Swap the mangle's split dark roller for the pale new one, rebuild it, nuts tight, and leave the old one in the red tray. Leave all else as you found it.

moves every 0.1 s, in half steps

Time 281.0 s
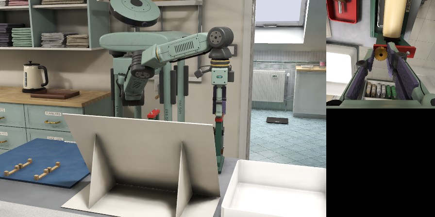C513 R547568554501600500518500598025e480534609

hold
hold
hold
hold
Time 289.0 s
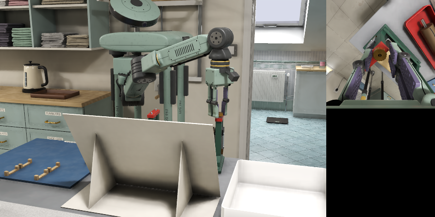C513 R547568554500600500420500441034e480539607

R502500501500388500500
R500500500500390500500
R500500500500388500500
R500500500500390500500
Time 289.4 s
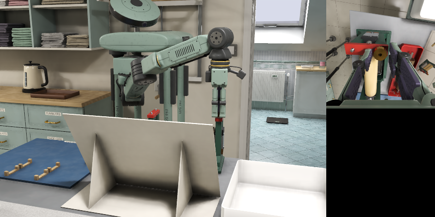C513 R547568554500600500492500400034e481540606

R500500500500388500500
R500500500500388500500
R500500500500388500500
R500500500500390500500
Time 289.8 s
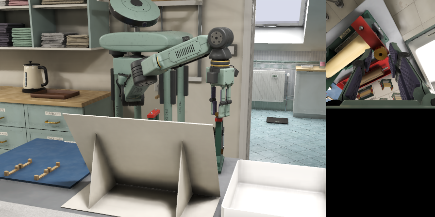C513 R547568554500600500570500428034e481541605

R500502500500390500500
R500502500500388500500
R500500500500388500500
R500498500500396500489
